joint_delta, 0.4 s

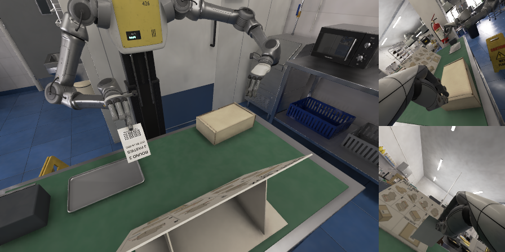R joints 8 36 -36 115 -48 -46 79, 625 -217 1070, 78 0 -62, 62 0 78, 0, tips 17 44 134, 19 55 135, 7 48 68, -11 46 60. L joints 29 77 -51 86 -44 45 97, 566 373 1011, 9 -18 -98, -42 88 -20, 0, tips 18 -44 134, 26 -55 135, 6 -54 135, -11 -55 132. Torso joints 861. Base. Camera 1110 -247 1420, -70 36 -62, 47 88 -2

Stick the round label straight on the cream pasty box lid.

R527384420471404446480500t500508497i502489496m500500500r500500500 L499499500500500500499500t500496499i499503499m500501500r500499500 B500500500
